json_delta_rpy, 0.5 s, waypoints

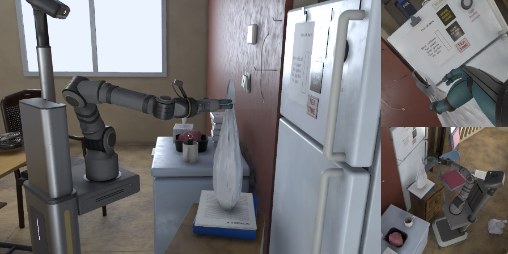R 261 -436 1254, 97 25 -7, 25 -97 0, 54, tips 13 6 105, 18 73 105, 3 73 105. Camera -647 -1139 1465, 71 66 -25, 68 -73 1

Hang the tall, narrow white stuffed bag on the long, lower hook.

{"arm": {"position": {"x": 38.8, "y": -10.0, "z": -9.4}, "rotation": {"roll": 0.1, "pitch": -0.1, "yaw": -2.4}, "grip": 0.51, "thumb": {"thumb_x": 0.5, "thumb_y": 5.8, "thumb_z": 0.0}, "index": {"index_x": 0.0, "index_y": -4.4, "index_z": 0.0}, "middle": {"middle_x": 0.0, "middle_y": -2.5, "middle_z": 0.0}}}
